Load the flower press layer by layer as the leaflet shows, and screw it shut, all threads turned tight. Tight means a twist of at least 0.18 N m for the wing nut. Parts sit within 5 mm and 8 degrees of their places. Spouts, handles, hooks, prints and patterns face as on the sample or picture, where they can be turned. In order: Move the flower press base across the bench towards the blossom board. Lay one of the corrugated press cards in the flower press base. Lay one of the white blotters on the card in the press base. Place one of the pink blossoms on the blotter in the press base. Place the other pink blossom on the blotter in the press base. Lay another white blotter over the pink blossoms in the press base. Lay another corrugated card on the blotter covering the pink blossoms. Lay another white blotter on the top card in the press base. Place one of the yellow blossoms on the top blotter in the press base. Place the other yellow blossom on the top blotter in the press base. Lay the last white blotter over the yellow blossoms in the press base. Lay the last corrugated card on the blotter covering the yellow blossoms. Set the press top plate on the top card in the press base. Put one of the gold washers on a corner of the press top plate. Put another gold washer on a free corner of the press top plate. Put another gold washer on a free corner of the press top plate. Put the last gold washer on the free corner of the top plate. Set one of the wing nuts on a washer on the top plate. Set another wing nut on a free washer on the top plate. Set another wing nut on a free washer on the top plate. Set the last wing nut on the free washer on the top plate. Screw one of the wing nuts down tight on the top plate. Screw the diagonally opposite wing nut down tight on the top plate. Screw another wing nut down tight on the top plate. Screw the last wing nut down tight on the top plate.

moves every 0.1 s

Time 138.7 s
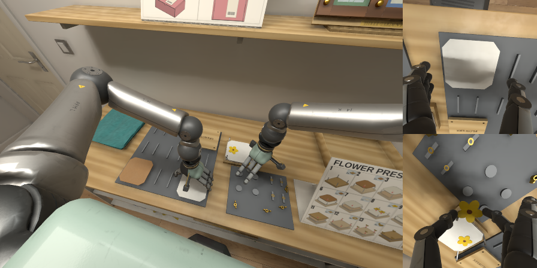C549 R561651335499600499423498436047t500467645i523597634m500531647r477596635e604541287 L492655317502600500403502524126t500581641i523420643m500420644r477421643e428554337 E519549

R496500546
R496502544
R496504540501501500500
R497504531
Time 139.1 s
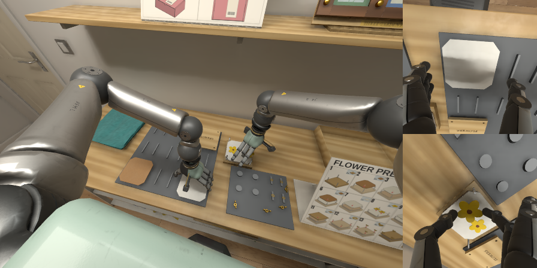C549 R560652352499600499423498436047t500467645i523597634m500531647r477596635e590546295 L492655317502600500403502525126t500581641i523420643m500420644r477421643e428554337 E519549

R498503519
R500500508
R501499501
hold
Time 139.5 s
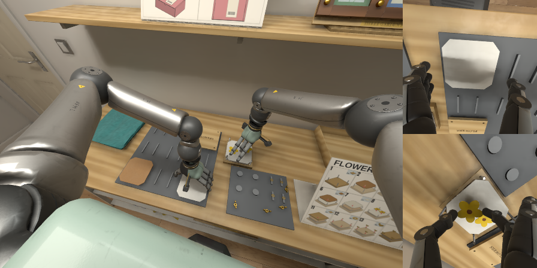C549 R559653360499600500423499437047t500467645i523597634m500531647r477596635e584548297 L492655317502600500403502525126t500581641i523420643m500420644r477421643e428554337 E519549

hold
hold
hold
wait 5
R501499498
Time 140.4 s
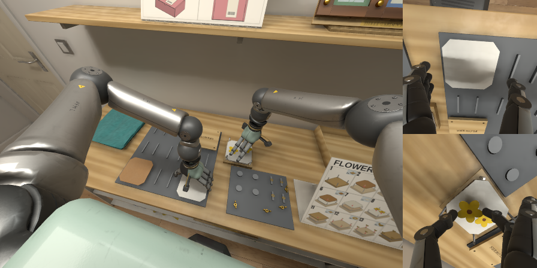C549 R559654360499600500423499437047t500467645i523597634m500531647r477596635e585548297 L492655317502600500403502525126t500581641i523420643m500420644r477421643e428554337 E519549

hold
hold
hold
R501503500500500498500
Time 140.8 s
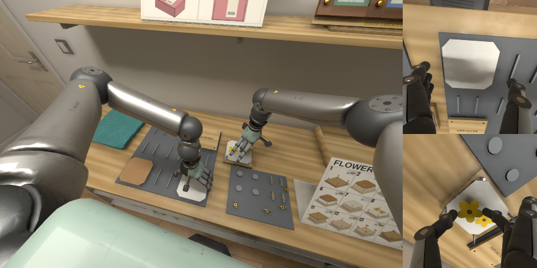C549 R559654360499600500423499437047t500467645i523597634m500531647r477596635e585548297 L492655317502600500403502525126t500581641i523420643m500420644r477421643e428554337 E519549

R501508500501499496500
R500511499
R500512499
R500511499
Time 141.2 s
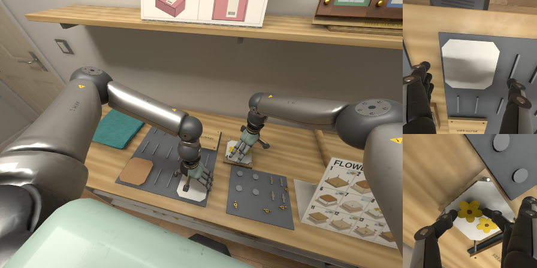C549 R559659360502600501423502436047t500467645i523597634m500531647r477596635e582551298 L492655317502600500403502525126t500581641i523420643m500420644r477421643e428554337 E519549

R500509498
R500505498
hold
hold
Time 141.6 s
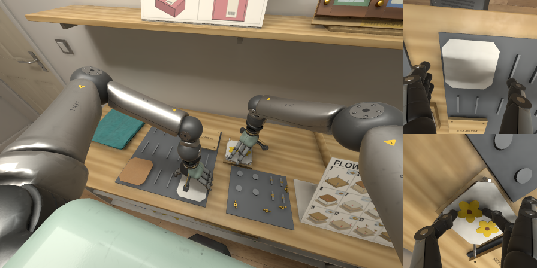C549 R559661360502600501423502436047t500467645i523597634m500531647r477596635e582553298 L492655317502600500403502525126t500581641i523420643m500420644r477421643e428554337 E519549

hold
R501499499500501500500t500502500i500501499m500497500r500502498
Rt500501500m500499500r500501499
Rt500499500i500501500m500501500r500501500
Ri500501499
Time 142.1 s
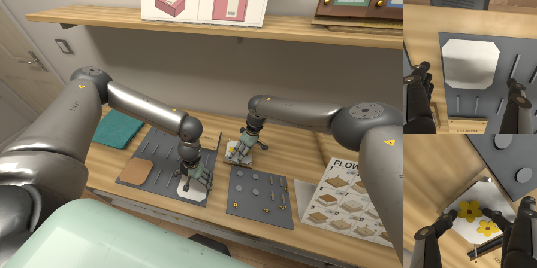C549 R559661360502600500423502437048t500467645i523596635m500532647r477594636e581553298 L492655317502600500403502525126t500581641i523420643m500420644r477421643e428554337 E519549

Rt500499500m500501500
Rt500498500m500501500r500501500
Rt500496500i500499501m500503500r500498502
Rt500494500i500502499m500505500r500502498
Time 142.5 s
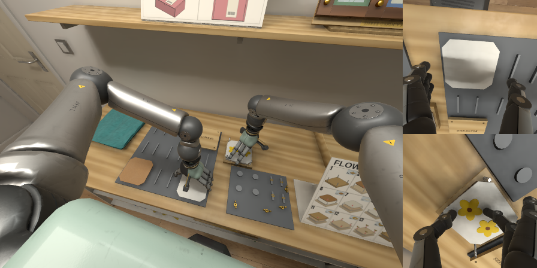C549 R559661360502600500423502437051t500465645i523597634m500534647r477596635e581553298 L492655317502600500403502525126t500581641i523420643m500420644r477421643e428554337 E519549

Ri500504497r500504496
Rt500497500i500504496r500505496
Ri500504497m500502500r500508493
hold
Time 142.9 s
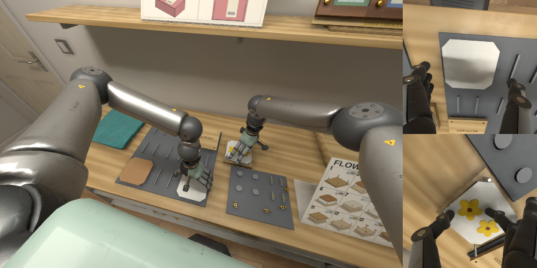C549 R559661360502600500423502437059t500461645i523601631m500537647r477598634e581553298 L492655317502600500403502525126t500581641i523420643m500420644r477421643e428554337 E519549

Rr500504496
Ri500501499r500504496
hold
Rr500504496
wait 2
R500491498t500498500m500502500
R500482498r500504496e500487500
